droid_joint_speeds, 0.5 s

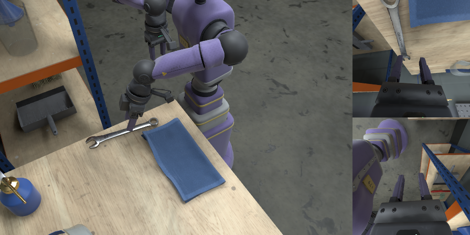R joints 120 8 -76 106 -64 99 7, 252 49 1028, 1 1 -100, 99 11 1, 30. L joints -26 138 29 98 117 -53 15, 444 226 983, 36 -3 -93, 29 95 8, 36. Torso joints 282. Camera 597 753 1661, -32 -54 -78, -86 51 0

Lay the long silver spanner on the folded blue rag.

[0.01, 0.00, 0.00, 0.01, 0.01, 0.00, 0.01, 0.55, -0.28, 0.01, 0.18, 0.12, -0.40, 0.17, 0.74, 0.47, -0.001]
